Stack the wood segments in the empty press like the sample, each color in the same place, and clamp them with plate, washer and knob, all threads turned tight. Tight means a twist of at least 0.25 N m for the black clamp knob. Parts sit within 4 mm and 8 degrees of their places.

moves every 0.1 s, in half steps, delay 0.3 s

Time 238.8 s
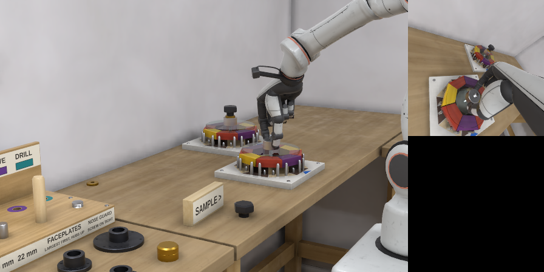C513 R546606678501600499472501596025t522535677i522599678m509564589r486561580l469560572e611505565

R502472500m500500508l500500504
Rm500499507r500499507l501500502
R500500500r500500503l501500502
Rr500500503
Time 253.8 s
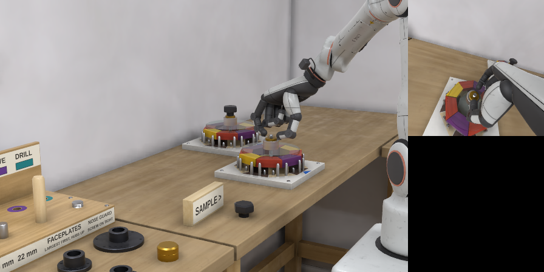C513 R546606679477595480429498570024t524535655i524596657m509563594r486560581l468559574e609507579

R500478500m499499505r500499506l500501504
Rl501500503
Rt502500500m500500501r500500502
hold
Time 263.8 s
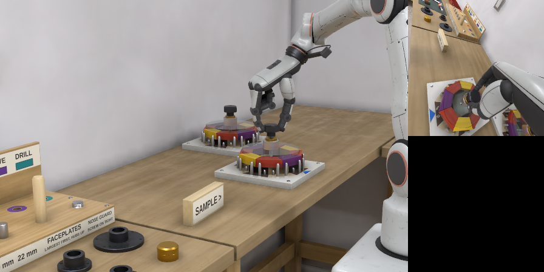C513 R546597678501600500401501483020t520537677i521594678m509564589r486561579l469560572e604511594

R502502498502570502500
R500502498502570500500
R502502498504568500500
R504502498508564498500
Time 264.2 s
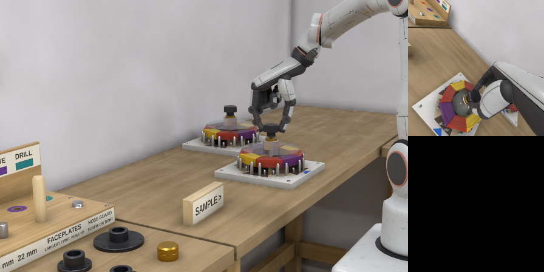C513 R546597678501600499406501535020t519538677i521594678m509564589r486561579l469560572e608507578

R508504498512552489500
R512504499513544481500
R516504499511542479500
R516504497507552486500
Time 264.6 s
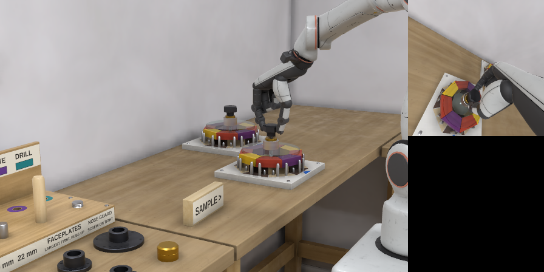C513 R546597678501600501434500575019t521539677i521596678m509564589r486561579l469560572e612505565

R512502497502568496500t496514496i502479495
R504502500500588508500
R498500504501602520500
R498500504505600518500
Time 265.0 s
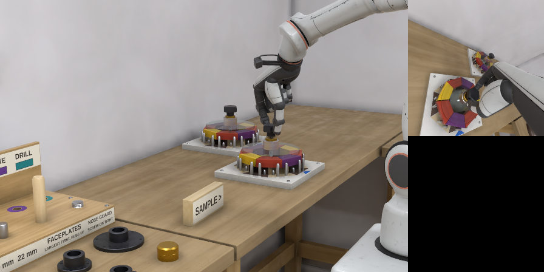C513 R547597677511599504465500594018t526542676i521598678m509564589r486561579l469560572e613505562

R500502504504584506500
R500502502500572498500t502517495
R500502502498570498500
R500502502500570498500
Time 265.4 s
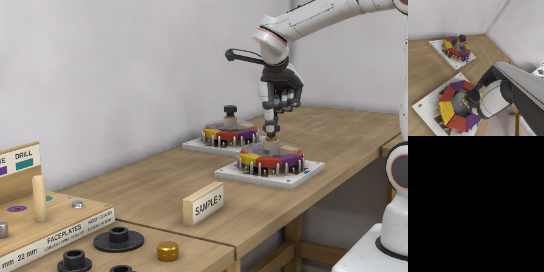C513 R546597678499600501534500594020t520538676i521595678m509564589r486561579l469560572e608506569

R500502500500568498500
R500504500498568498500
R500504502498568498500
R500502502498568500500
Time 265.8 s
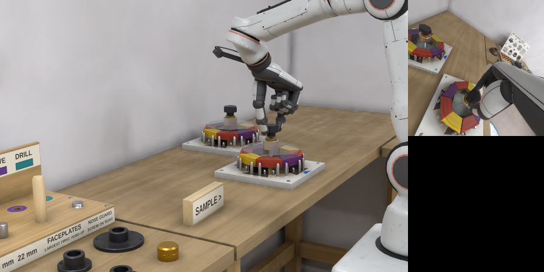C513 R546597678499600502577500564020t519538676i521595678m509564589r486561579l469560572e597508579

R500502500498570500500t505518496
R500502500498570500500
R500504500498568500500
R500504502498548502500
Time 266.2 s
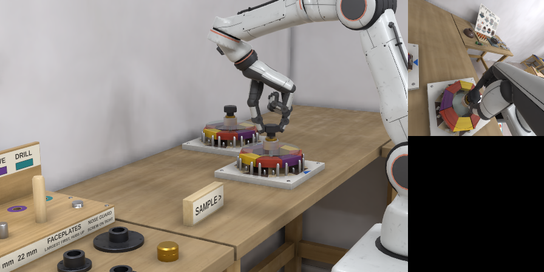C513 R546597678500600502599500517020t518538676i521595678m509564589r486561579l469560572e586513591

R500504502498520502500
R500502500498504500500
hold
hold
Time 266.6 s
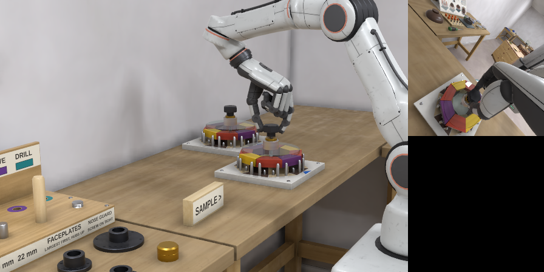C513 R546597678500600502597500477020t519538676i521595678m509564589r486561579l469560572e580520601

R496500502t504516497i503483496
R488496501498498500500t502507499i501493499
R469496479498484502500t500499500i500499500
R448498460500470502500t499497500i500499499
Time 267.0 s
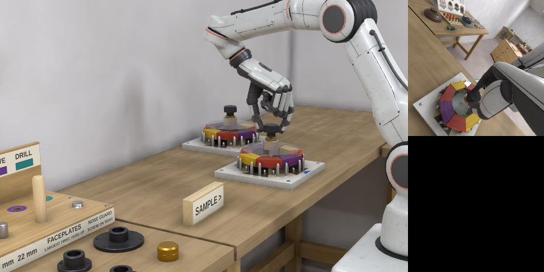C513 R546597678501600501597500476020t520538676i521595678m509564589r486561579l469560572e579521602

R434498463500464502500t498494500
R436500491500462500500t499495500i501494499
R453498520500462500500t500495500i501498499
R474498541500462502500t501490501i501506500m500498507r500498506l501498505
